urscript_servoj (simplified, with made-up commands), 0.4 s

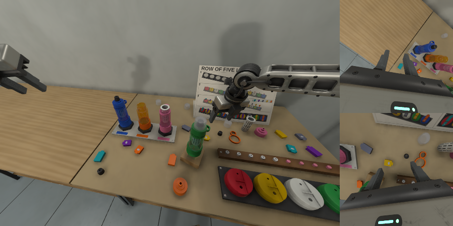R joints 108 57 -114 107 -90 71 44, 466 -262 930, 18 2 -98, 9 -100 0, 74. L joints 114 74 -87 111 -96 91 46, 459 365 1112, 49 9 -87, 18 -98 0, 39. Torso joints 385. Base. Head -5 40. Camera 125 -8 1268, 76 -7 -64, -9 -100 0
right: servoj([1.8913, 0.9901, -1.9899, 1.8675, -1.5766, 1.2441, 0.7703])
right: rq_move(83)
left: servoj([1.9894, 1.2934, -1.5157, 1.9360, -1.6808, 1.5944, 0.8000])
left: rq_move(165)
set_torso([0.385])
set_base([0.000, 0.000, 0.0000])
set_head([-0.0943, 0.6984])

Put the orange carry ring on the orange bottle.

right: servoj([1.8549, 1.2655, -2.1083, 1.8996, -1.7058, 1.0680, 0.5339])
left: servoj([1.9925, 1.2909, -1.5139, 1.9329, -1.6793, 1.5993, 0.7991])
set_torso([0.383])
set_base([0.000, 0.000, -0.0004])
